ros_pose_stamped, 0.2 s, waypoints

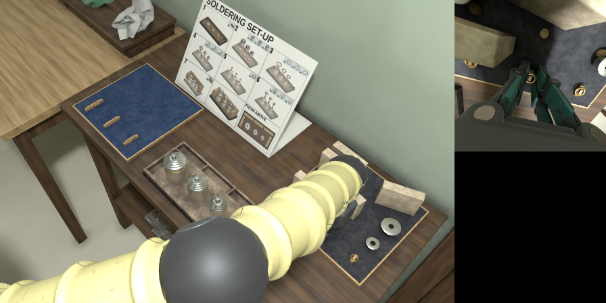R 731 -591 34, 0 0 -100, -19 -98 0, 14. Camera 199 -687 977, 49 36 -79, 60 -80 0
pose: {position: {x: 0.7310, y: -0.5909, z: 0.0336}, orientation: {x: 0.995, y: -0.097, z: 0.002, w: 0.000}}
gripper: {position: 0.0145}

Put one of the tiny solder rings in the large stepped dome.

pose: {position: {x: 0.7311, y: -0.5904, z: 0.0406}, orientation: {x: 0.995, y: -0.097, z: 0.002, w: 0.000}}
gripper: {position: 0.0121}
